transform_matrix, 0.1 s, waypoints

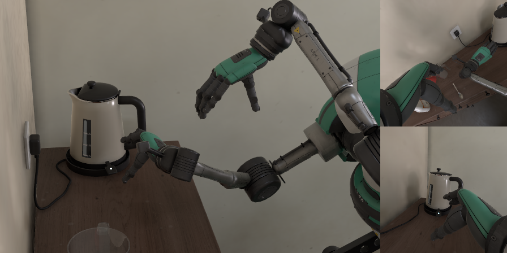R 710 -209 121, 58 -45 -68, -11 -87 47, 96, tips 15 -13 123, 21 101 126, 4 107 126, -12 107 122, -28 104 102. L 522 16 356, 0 0 -100, -100 0 0, 96, tips 15 12 123, 21 -106 124, 4 -106 125, -13 -107 122, -28 -104 102. Camera 849 1132 893, -19 -87 -45, -98 20 4
right matrix: 0.806 -0.113 0.581 0.710 0.199 -0.873 -0.446 -0.209 0.557 0.475 -0.682 0.121; gripper: 0.096; thumb: 0.015 -0.013 0.123; index: 0.021 0.101 0.126; middle: 0.004 0.107 0.126; ring: -0.012 0.107 0.122; little: -0.028 0.104 0.102
left matrix: 0.001 -1.000 -0.001 0.522 -1.000 -0.001 0.000 0.016 0.000 0.001 -1.000 0.356; gripper: 0.096; thumb: 0.015 0.012 0.123; index: 0.021 -0.106 0.124; middle: 0.004 -0.106 0.125; ring: -0.013 -0.107 0.122; little: -0.028 -0.104 0.102

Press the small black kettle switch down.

done
